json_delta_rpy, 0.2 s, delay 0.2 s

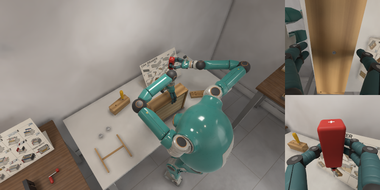R 470 -375 335, 93 26 -24, 27 -96 1, 35, tips 0 -26 144, 12 26 147, -12 26 146. L 325 -103 281, 0 0 -100, 96 -29 0, 110, tips 0 64 145, 12 -63 146, -12 -63 147. Base. Camera -38 657 1403, 38 -47 -80, -79 -61 -2

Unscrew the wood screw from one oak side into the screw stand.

{"right": {"grip": 0.16}, "left": {"position": {"x": 0.2, "y": -0.1, "z": 7.8}, "grip": 0.88}}
